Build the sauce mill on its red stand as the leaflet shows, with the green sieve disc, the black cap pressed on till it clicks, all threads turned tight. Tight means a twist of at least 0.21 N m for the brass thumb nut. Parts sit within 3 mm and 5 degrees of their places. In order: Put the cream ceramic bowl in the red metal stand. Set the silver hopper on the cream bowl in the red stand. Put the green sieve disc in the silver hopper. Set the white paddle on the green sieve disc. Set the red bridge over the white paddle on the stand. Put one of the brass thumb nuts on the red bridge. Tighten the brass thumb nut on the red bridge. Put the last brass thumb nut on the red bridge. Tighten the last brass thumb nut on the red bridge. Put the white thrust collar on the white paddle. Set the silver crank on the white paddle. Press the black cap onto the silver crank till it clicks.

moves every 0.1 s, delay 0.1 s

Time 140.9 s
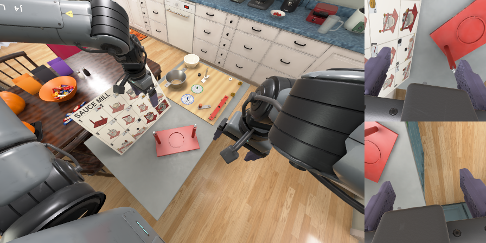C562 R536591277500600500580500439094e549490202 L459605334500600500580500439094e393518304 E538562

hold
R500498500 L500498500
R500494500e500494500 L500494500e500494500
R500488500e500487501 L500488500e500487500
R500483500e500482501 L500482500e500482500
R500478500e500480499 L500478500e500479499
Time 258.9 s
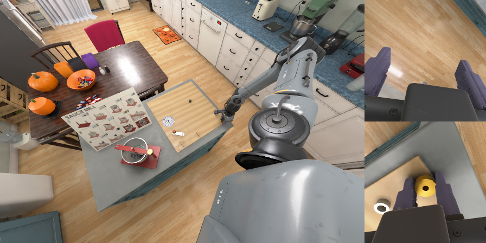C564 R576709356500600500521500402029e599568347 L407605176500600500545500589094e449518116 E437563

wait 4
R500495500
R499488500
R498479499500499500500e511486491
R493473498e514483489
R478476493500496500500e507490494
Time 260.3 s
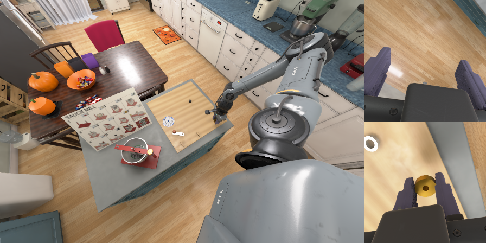C564 R555694349500600501532501405029e601564345 L407605176500600500545500589094e448518116 E437563

R450487483500492500500
R450488483500492500500
R451488483500492500500
R451488483500492500500
R451488483500492500500
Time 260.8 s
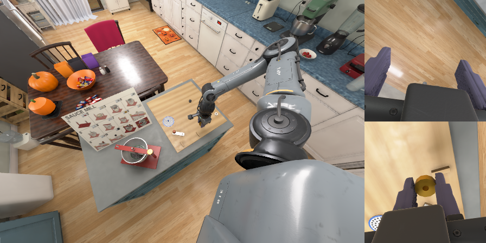C564 R528687339500600500546500411029e585572353 L407605176500600500545500589094e449518116 E437563

R450487483500492500500
R450487483500493500500
R451488483500493499500e446507507
R451488483500492499500e444502504
R450487484500492500500
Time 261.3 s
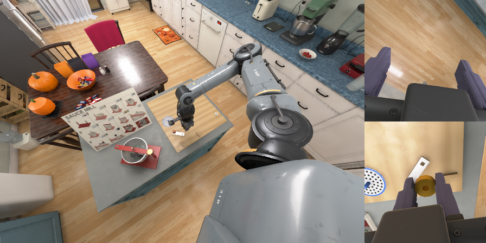C564 R500680329500600500559500419029e559579359 L407605176500600500545500589094e448518116 E437563

R451487483500492500500
R451488483500492500500e447496493
R451488483500492500500e445485490
R450487483500492501500e449485487
R450487483500492501500e451486483
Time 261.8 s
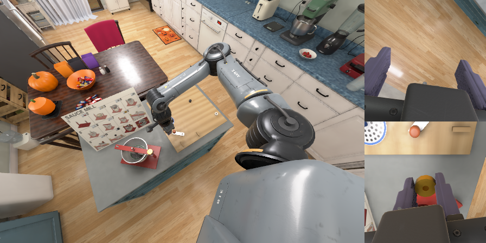C564 R473673319501600500571500429029e529577356 L407605176500600500545500589094e449518116 E437563

R452488483500492500500e453486480
R451487484500493500500e455488477
R451487483500493500500e457489474
R451487482500492500500e457485471
R450487483500492501500e461485468
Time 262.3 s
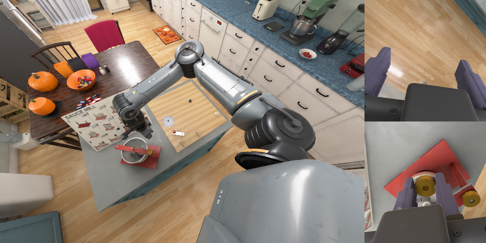C564 R445666310501600500580500440029e503569344 L407605176500600500545500589094e449518116 E437563

R450488484500492501500e463486464
R451488483500492500500e463485458
R451487483500492501500
R453488484500493501500
R461494487501494500500
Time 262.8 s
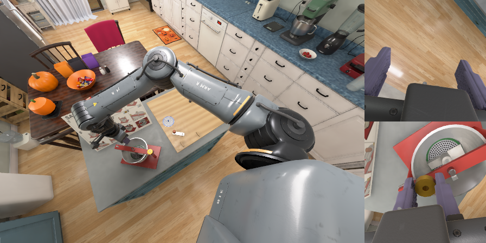C564 R417659300500600500589500454029e482562322 L407605176500600500545500589094e449518116 E437563

R470501490501495500500
R484507495
R495510499
hold
R501502500
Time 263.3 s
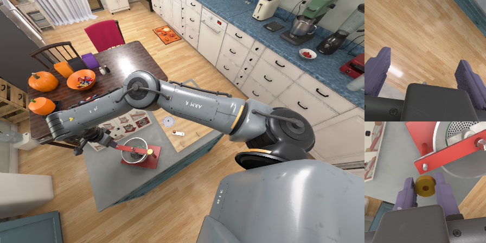C564 R404660295500600500592500460029e473566305 L407605176500600500545500589094e449518116 E437563

hold
R500500501
hold
R500504501
R500509501
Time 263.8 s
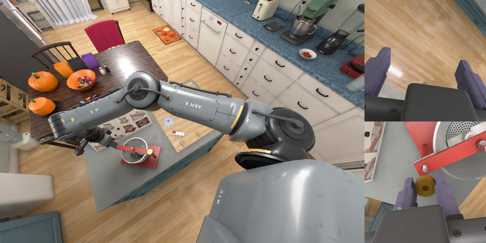C564 R404660295500600500592500460029e473566305 L407605176500600500545500589094e449518116 E437563

R500515501
R500518501
R501517500
R500513500
R500510500
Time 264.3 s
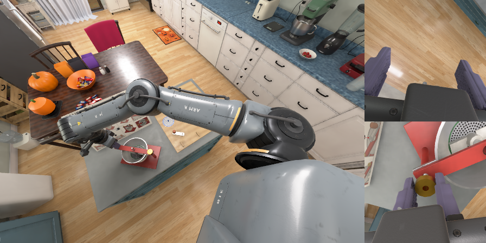C564 R405668296500600500592500460029e473571304 L407605176500600500545500589094e449518116 E437563

R500507501
R500504501
hold
hold
R500502501500514500500
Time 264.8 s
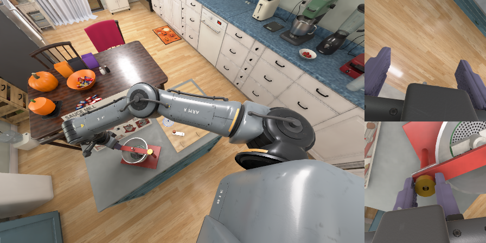C564 R405671296500600500592500460029e473573303 L407605176500600500545500589094e449518116 E437563

R500501501500529500500
R500501501500540501500
R500502501500547500500
R499502501500550500500
R500502501501550500500
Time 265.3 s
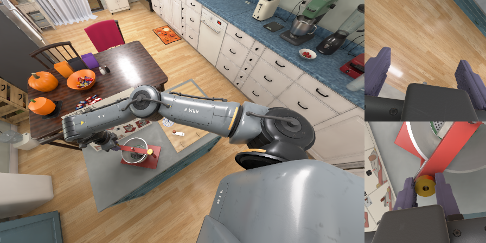C564 R405671296500600500548500412029e473576303 L407605176500600500545500589094e449518116 E437563

R500502501500551500500e500504500
R500502501500551500500
R499502501501550500500e501500499
R499502501501550500500e501498499
R500502501501551500500
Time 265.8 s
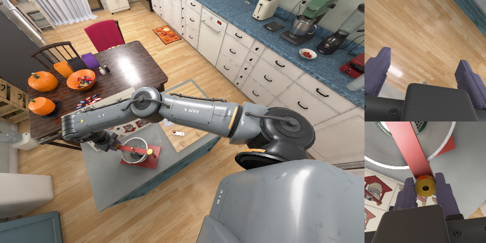C564 R405671296500600500456500410029e473578303 L407604176500600500545500589094e449518116 E437563

R500502502501551500500e500501499
R500502502500551500500e501498501
R500502502501551500500
R500502502501550500500e500501500
R500502502500550500500
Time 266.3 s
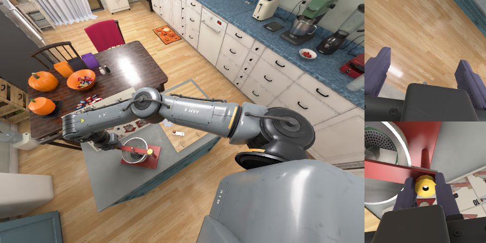C564 R405671296500600500401500485029e473579303 L407605176500600500545500589094e449518116 E437563

R500502502501551500500e500501499
R500502502501551500500e501499500
R500502502500551500500
R500502502500551500500e499502500
R500502502500550500500
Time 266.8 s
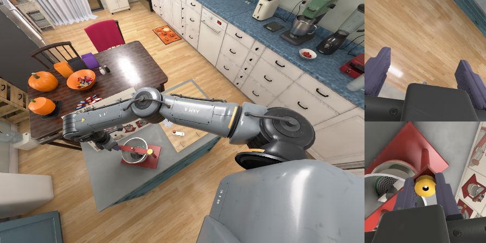C564 R404671296500600499432500573029e474579303 L407605176500600500545500589094e449518116 E437563

R500502501501550500500e500500499
R500502501501551500500e499497499
R500502501500551500500
R500502501500550500500e500503499
R500502501500549500500
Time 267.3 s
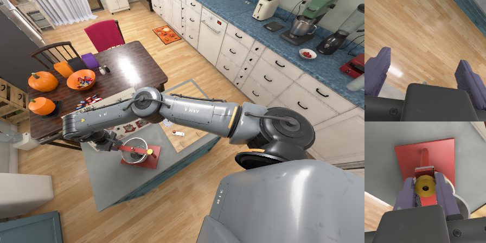C564 R404671296500600500520500598029e474579303 L407605176500600500545500589094e449518116 E437563

R500501501500543500500
R500501501500534500500
R500501501500520500500
hold
hold
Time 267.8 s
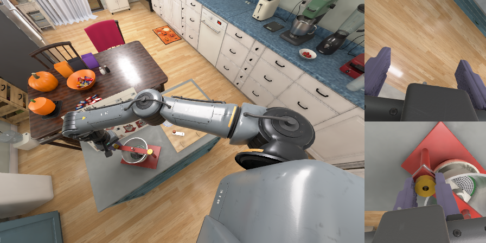C564 R404671296500600500572500570029e474581303 L407605176500600500545500589094e449518116 E437563

R500502501500501500510
R500502501500501500509
hold
hold
R500500500500497500500
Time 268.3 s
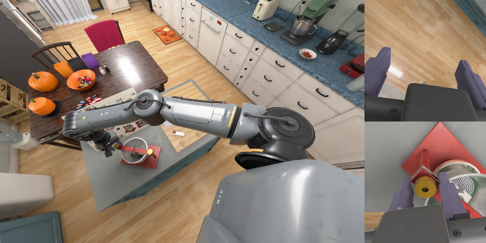C564 R404672296500600500573500569039e474581303 L407605176500600500545500589094e449518116 E437563

R500499499500486500500
R500500500500473500500
R500500500500461500500
R500500500500454500500e499490501
R500500500500451500500
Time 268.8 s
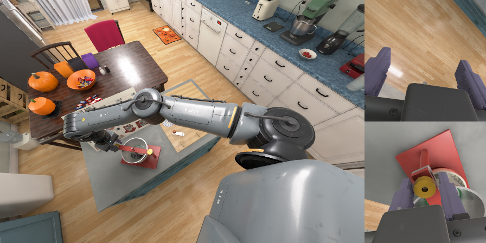C564 R404672296500600500532500595038e474580303 L407605176500600500545500589094e449518116 E437563

R500500500500451500500
R500500500500451500500
R500500500500451500500
R500499500500451500500e499488500
R500500500500450500500
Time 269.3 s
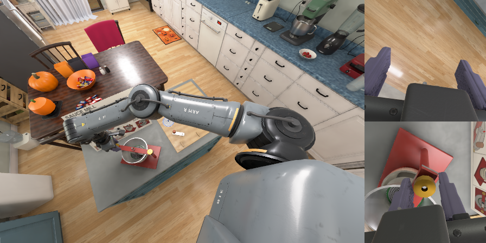C564 R404672296500600500442500581038e473575303 L407605176500600500545500589094e449518116 E437563

R500500501500451500500
R500500500500451500500e499495499
R500500500500450500500e501500500
R500500500500451500500
R500500500500451500500e501500500
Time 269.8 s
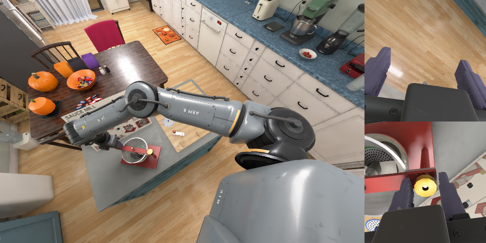C564 R405672296500600500400500499038e473571303 L407605176500600500545500589094e449518116 E437563

R500500500500450500500
R500500500500451500500e500501500
R500499500500451500500e500501500
R500500500500450500500e500503501
R500500500500450500500
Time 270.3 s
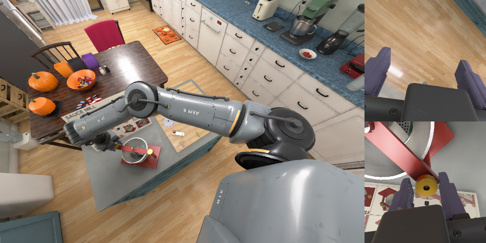C564 R405672296500600500443500418038e473571302 L407605176500600500545500589094e449518116 E437563

R500501500500451500500e500499500
R500500500500452500500e500499500
R500500500499458500500e500500501
R500500500500467500500
R500500500500481500500
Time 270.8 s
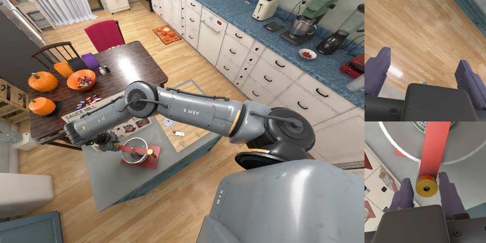C564 R404672296500600500526500403038e473570302 L407605176500600500545500589094e449518116 E437563

hold
hold
R500500500500500500462
hold
hold
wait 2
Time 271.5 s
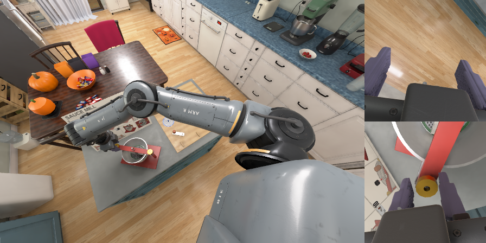C564 R404672296500600500536500407036e472569302 L407605176500600500545500589094e449518116 E437563

hold
R500500501500503500500
R500500501500515500500
R500500501501529500500
R500500501501541500500
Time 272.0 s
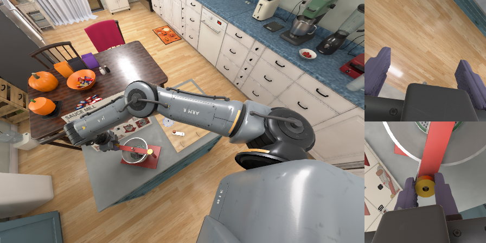C564 R405672296500600500521500402027e473570303 L407605176500600500545500589094e449518116 E437563

R500501501500548500500
R500501501500551500500
R500500501501552500500
R500500501500552500500
R500501501500552500500
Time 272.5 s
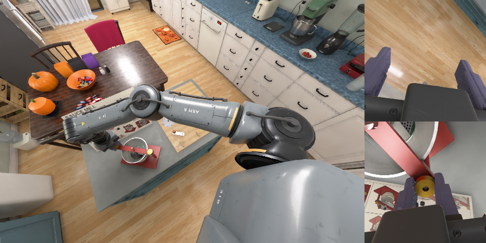C564 R405672296500600500433500426027e473576303 L407605176500600500545500589094e449518116 E437563

R500501501500552499500e500506496
R500501501500552500500
R500501501501552500500e500499500
R500501502500552499500
R500501502500552500500e498500499
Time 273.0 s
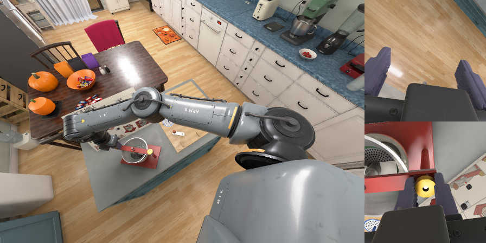C564 R404672296500600500401500516027e474579303 L407605176500600500545500589094e449518116 E437563

R500501502501552500500
R500501501501552499500e500501497
R500501501500553499500
R500501501500552500500e499500500
R500501501501552500500e500497499
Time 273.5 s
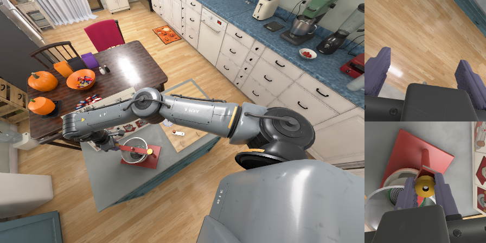C564 R404671296500600499462500592027e474579303 L407604176500600500545500589094e449518116 E437563

R500501501500552500500e498499500
R500501501500552500500
R500501501500552500500
R500501501500551500500
R500501501500544500500
